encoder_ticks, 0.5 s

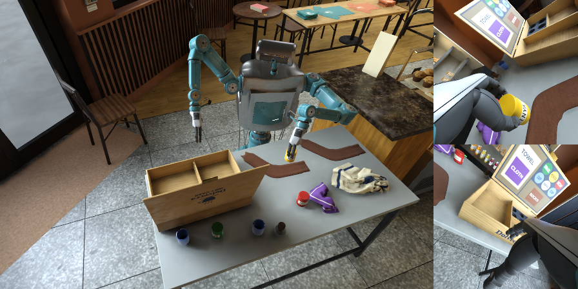R joints 27 147 -53 138 16 3 104, 347 -446 146, 0 0 -100, 100 0 0, 96, tips 15 -12 123, 21 106 124, 4 106 125. L joints 95 27 -68 109 60 -85 48, 542 43 178, 0 0 -100, -89 46 0, 46, tips 16 -16 124, 21 -77 125, 3 -77 125. Torso joints 196. Base. Camera 1465 -367 1162, -71 1 -70, 4 100 -2
2356,3718,1445,3613,2229,2079,3235,96,15,-12,123,21,106,124,4,106,125,3127,2358,1272,3283,2728,1077,2599,46,16,-16,124,21,-77,125,3,-77,125,196,0,0,2048

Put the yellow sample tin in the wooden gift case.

2355,3717,1446,3612,2229,2081,3235,96,15,-12,123,21,106,124,4,106,125,3127,2357,1272,3282,2728,1076,2599,31,16,-36,120,20,-65,123,4,-69,123,196,61,-72,2005
